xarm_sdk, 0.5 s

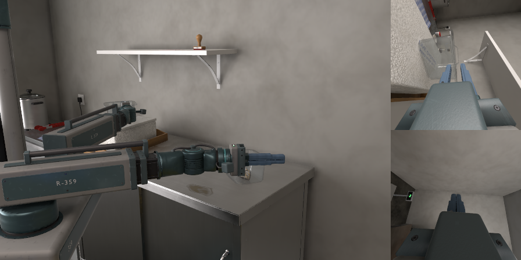R 696 -72 250, 100 -5 0, 0 0 100, 0. L 132 850 250, -26 97 0, 0 0 100, 22. Camera 423 -972 563, 5 97 -24, 100 -5 -2
right.set_servo_cartesian([696.4, -71.7, 250.1, 89.8, -0.2, 87.4])
right.set_gripper_position(0)
left.set_servo_cartesian([132.0, 850.3, 249.5, 89.8, 0.0, -165.0])
left.set_gripper_position(238)

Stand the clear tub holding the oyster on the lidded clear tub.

right.set_servo_cartesian([696.6, -71.8, 249.9, 89.7, -0.2, 87.4])
right.set_gripper_position(53)
left.set_servo_cartesian([218.3, 760.0, 250.7, 89.7, -0.1, -165.9])
